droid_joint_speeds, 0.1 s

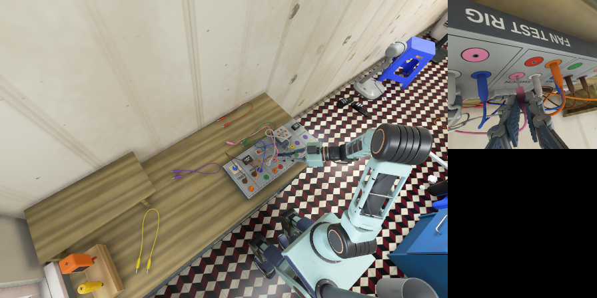R joints 27 26 -27 135 80 72 -159, 417 -101 89, 64 57 -52, -67 74 0, 11. Torso joints 309. Base. Camera 248 396 952, 36 -30 -88, -58 -81 4

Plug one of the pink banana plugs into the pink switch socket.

[0.00, 0.03, 0.01, 0.01, 0.03, 0.00, -0.04, 1.00, 0.000, 0.000, 0.000, 0.00]
